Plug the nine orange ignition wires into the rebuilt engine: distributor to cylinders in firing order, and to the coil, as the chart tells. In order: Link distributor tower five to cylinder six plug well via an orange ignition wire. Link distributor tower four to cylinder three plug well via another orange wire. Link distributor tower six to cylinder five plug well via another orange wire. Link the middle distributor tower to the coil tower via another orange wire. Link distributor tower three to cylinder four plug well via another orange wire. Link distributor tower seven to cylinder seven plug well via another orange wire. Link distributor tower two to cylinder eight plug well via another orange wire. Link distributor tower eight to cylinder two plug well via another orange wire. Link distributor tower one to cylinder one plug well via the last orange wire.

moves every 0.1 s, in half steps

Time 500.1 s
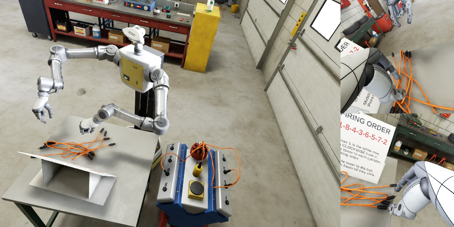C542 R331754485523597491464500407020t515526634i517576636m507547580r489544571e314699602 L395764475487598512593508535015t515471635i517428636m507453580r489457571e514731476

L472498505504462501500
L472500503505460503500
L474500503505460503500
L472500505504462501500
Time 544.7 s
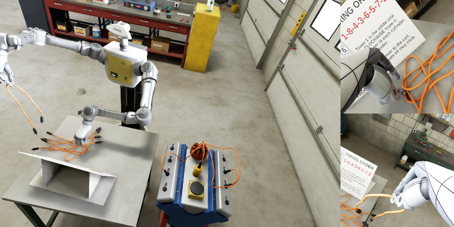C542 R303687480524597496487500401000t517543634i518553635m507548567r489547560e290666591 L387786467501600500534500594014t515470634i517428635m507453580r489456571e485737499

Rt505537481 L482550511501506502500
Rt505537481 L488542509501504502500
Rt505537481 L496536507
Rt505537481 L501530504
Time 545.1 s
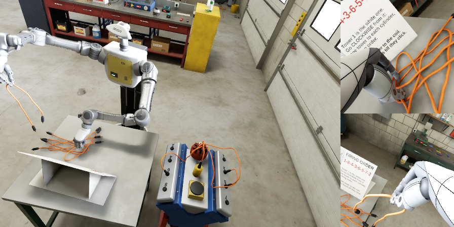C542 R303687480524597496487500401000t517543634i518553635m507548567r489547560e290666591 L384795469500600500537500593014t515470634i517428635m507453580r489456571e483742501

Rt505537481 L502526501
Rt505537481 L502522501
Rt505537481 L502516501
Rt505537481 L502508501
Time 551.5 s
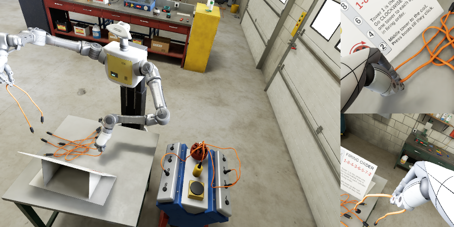C542 R303687480524597496487500401000t517543634i518553635m507548567r489547560e290666591 L419793463500600500537500593000t517456634i518445636m507452568r489453561e517738505

Rt505537481 Lt505464481
Rt505537481 Lt505464481
Rt505537481 Lt505464481
Rt505537481 Lt505464481
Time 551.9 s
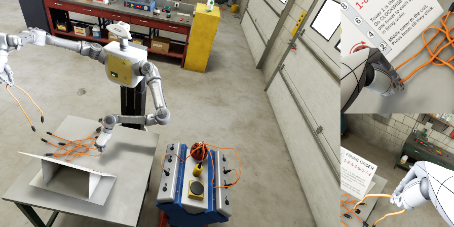C542 R303687480524597496487500401000t517543634i518553635m507548567r489547560e290666591 L419793463500600500537500593000t517456634i518445636m507452568r489453561e517738505

Rt505537481 Lt505464481
Rt505537481 Lt505464481
Rt505537481 Lt505464481
Rt505537481 Lt505464481
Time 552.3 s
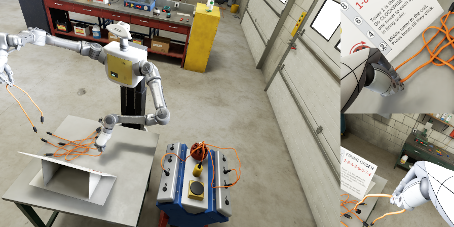C542 R303687480524597496487500401000t517543634i518553635m507548567r489547560e290666591 L419793463500600500537500593000t517456634i518445636m507452568r489453561e517738505

Rt505537481 Lt505464481
Rt505537481 Lt505464481
Rt505537481 Lt505464481
Rt505537481 Lt505464481
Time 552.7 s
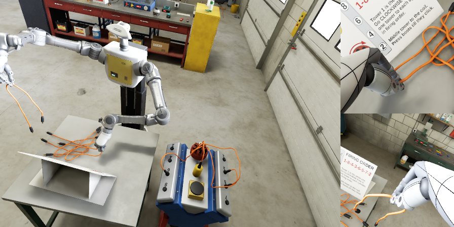C542 R303687480524597496487500401000t517543634i518553635m507548567r489547560e290666591 L419793463500600500537500593000t517456634i518445636m507452568r489453561e517738505

Rt505537481 Lt505464481
Rt505537481 Lt505464481
Rt505537481 Lt505464481
Rt505537481 Lt505464481
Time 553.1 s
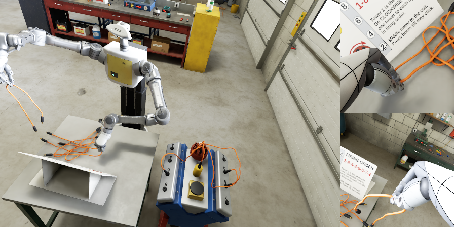C542 R303687480524597496487500401000t517543634i518553635m507548567r489547560e290666591 L419793463500600500537500593000t517456634i518445636m507452568r489453561e517738505

Rt505537481 Lt505464481
Rt505537481 Lt505464481
Rt505537481 Lt505464481
Rt505537481 Lt505464481
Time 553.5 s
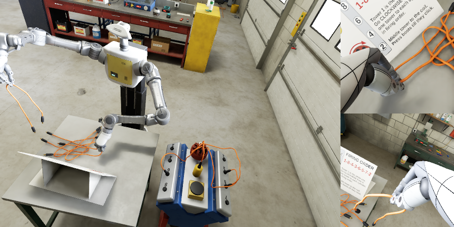C542 R303687480524597496487500401000t517543634i518553635m507548567r489547560e290666591 L419793463500600500537500593000t517456634i518445636m507452568r489453561e517738505

Rt505537481 Lt505464481
Rt505537481 Lt505464481
Rt505537481 Lt505464481
Rt505537481 Lt505464481
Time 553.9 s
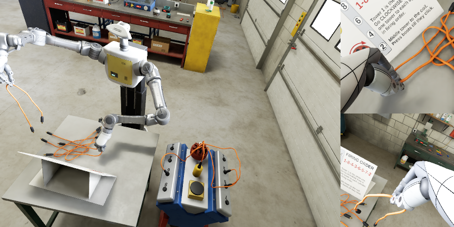C542 R303687480524597496487500401000t517543634i518553635m507548567r489547560e290666591 L419793463500600500537500593000t517456634i518445636m507452568r489453561e517738505

Rt505537481 Lt505464481
Rt505537481 Lt505464481
Rt505537481 Lt505464481
Rt505537481 Lt505464481
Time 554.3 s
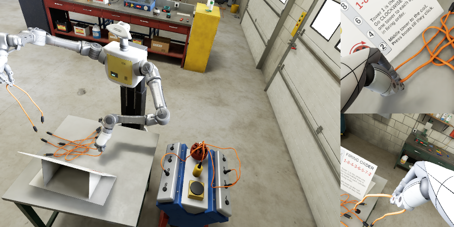C542 R303687480524597496487500401000t517543634i518553635m507548567r489547560e290666591 L419793463500600500537500593000t517456634i518445636m507452568r489453561e517738505

Rt505537481 Lt505464481
Rt505537481 Lt505464481
Rt505537481 Lt505464481
Rt505537481 Lt505464481
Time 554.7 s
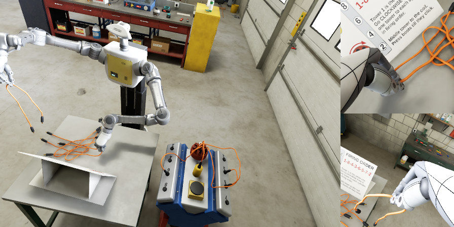C542 R303687480524597496487500401000t517543634i518553635m507548567r489547560e290666591 L419793463500600500537500593000t517456634i518445636m507452568r489453561e517738505

Rt505537481 Lt505464481
Rt505537481 Lt505464481
Rt505537481 Lt505464481
Rt505537481 L502494501t505464481e498488494
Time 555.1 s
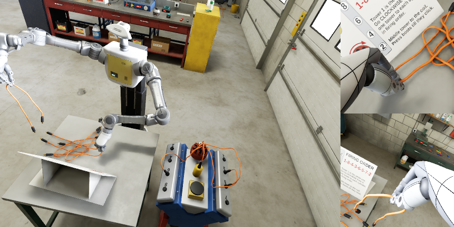C542 R303687480524597496487500401000t517543634i518553635m507548567r489547560e290666591 L419793463500600500537500593000t517456634i518445636m507452568r489453561e517738505

Rt505537481 L504486501t505464481e500486494
Rt505537481 L507476502t505464481
Rt505537481 L511470503t505464481
Rt505537481 L513460503t505464481
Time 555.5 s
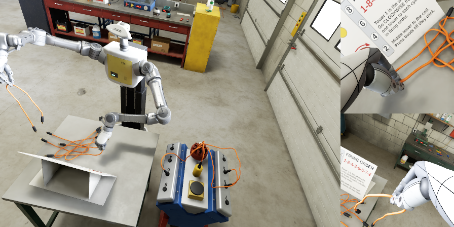C542 R303687480524597496487500401000t517543634i518553635m507548567r489547560e290666591 L421788463500600500537500593000t517456634i518445636m507452568r489453561e518735504

Rt505537481 L513454503t505464481
Rt505537481 L513446503t505464481
Rt505537481 L513442501t505464481
Rt505537481 L509440502t505464481
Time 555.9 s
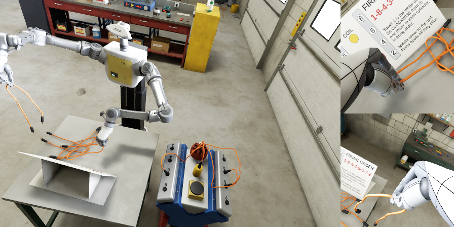C542 R303687480524597496487500401000t517543634i518553635m507548567r489547560e290666591 L423777463500600500537501593000t517456634i518445636m507452568r489453561e521729503

Rt505537481 L507442502t505464481e499462488
Rt505537481 L501440504t505464481
Rt505537481 L497440505t505464481
Rt505537481 L495440503t505464481
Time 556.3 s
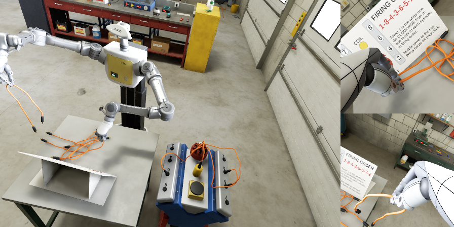C542 R303687480524597496487500401000t517543634i518553635m507548567r489547560e290666591 L423766463500600500537500593000t517456634i518445636m507452568r489453561e522722501

Rt505537481 L492442502t505464481
Rt505537481 L490442503t505464481
Rt505537481 L491442504t505464481
Rt505537481 L491442504t505464481
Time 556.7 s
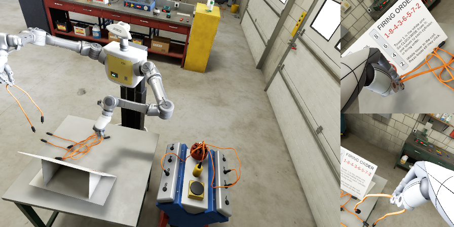C542 R303687479524597496487500401000t517543634i518553635m507548567r489547560e290666591 L421755464500600500537500593000t517456634i518445636m507452568r489453561e519716499

Rt505537481 L490446503t505464481e480468489
Rt505537481 L488450503t505464481e480466489
Rt505537481 L486452504t505464481
Rt505537481 L487456505t505464481
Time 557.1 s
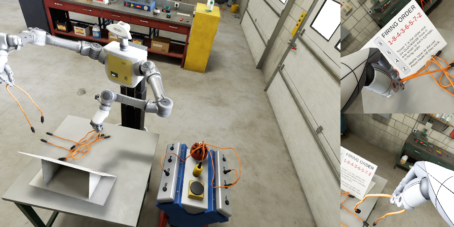C542 R303687480524597496487500401000t517543634i518553635m507548567r489547560e290666591 L418743464500600500537500593000t517456634i518445636m507452568r489453561e516709497

Rt505537481 L485458504t505464481
Rt505537481 L485460504t505464481
Rt505537481 L483460505t505464481
Rt505537481 L483462506t505464481
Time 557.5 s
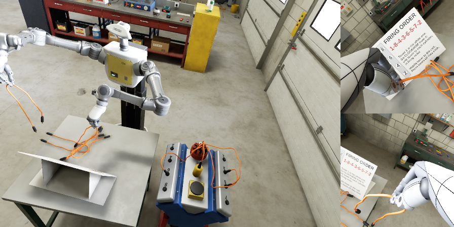C542 R303687479524597496487500401000t517543634i518553635m507548567r489547560e290666591 L414735464500600500537500593000t517456634i518445636m507452568r489453561e512705495

Rt505537481 L485462506t505464481
Rt505537481 L487464505t505464481
Rt505537481 L488468503t505464481
Rt505537481 L490474503t505464481
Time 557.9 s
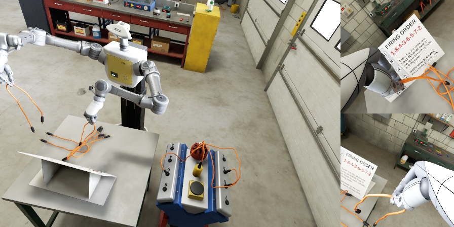C542 R303687480524597496487500401000t517543634i518553635m507548567r489547560e290666591 L411729465500600500537500593000t517456634i518445636m507452568r489453561e508701493

Rt505537481 L493480504t505464481
Rt505537481 L497486505t505464481
Rt505537481 L499492502t505464481
Rt505537481 L501494502t505464481
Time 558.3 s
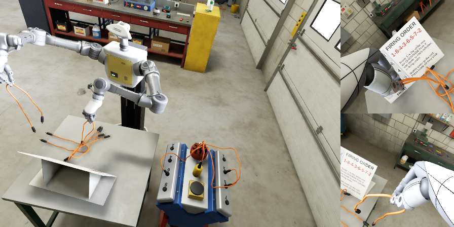C542 R303687480524597496487500401000t517543634i518553635m507548567r489547560e290666591 L409727465500600500537500593000t517456634i518445636m507452568r489453561e506700493

Rt505537481 Lt505464481
Rt505537481 Lt505464481
Rt505537481 Lt505464481
Rt505537481 Lt505464481
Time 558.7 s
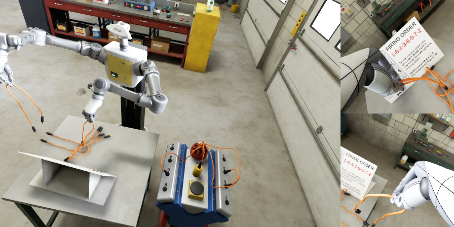C542 R303687480524597496487500401000t517543634i518553635m507548567r489547560e290666591 L409727465500600500537500593000t517456634i518445636m507452568r489453561e506699493

Rt505537481 Lt505464481
Rt505537481 Lt505464481
Rt505537481 Lt505464481
Rt505537481 Lt505464481
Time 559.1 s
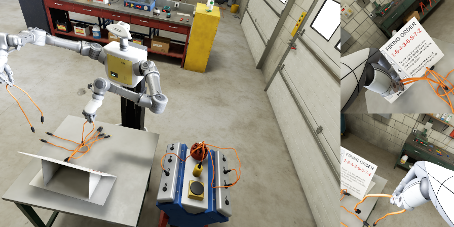C542 R303687480524597496487500401000t517543634i518553635m507548567r489547560e290666591 L409727465500600500537500593000t517456634i518445636m507452568r489453561e506699493

Rt505537481 Lt505464481
Rt505537481 Lt505464481
Rt505537481 Lt505464481
Rt505537481 Lt505464481
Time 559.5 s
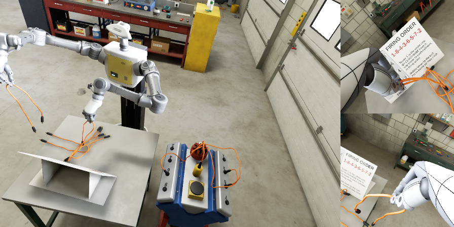C542 R303687480524597496487500401000t517543634i518553635m507548567r489547560e290666591 L409727465500600500537500593000t517456634i518445636m507452568r489453561e506699493

Rt505537481 Lt505464481
Rt505537481 Lt505464481
Rt505537481 Lt505464481
Rt505537481 Lt505464481
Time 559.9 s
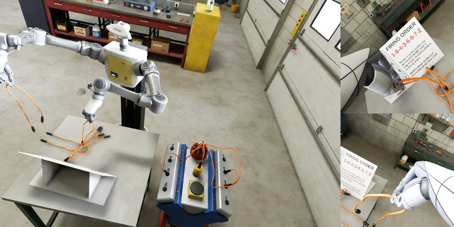C542 R303687480524597496487500401000t517543634i518553635m507548567r489547560e290666591 L409727465500600500537500593000t517456634i518445636m507452568r489453561e506699493

Rt505537481 Lt505464481
Rt505537481 Lt505464481
Rt505537481 Lt505464481
Rt505537481 Lt505464481
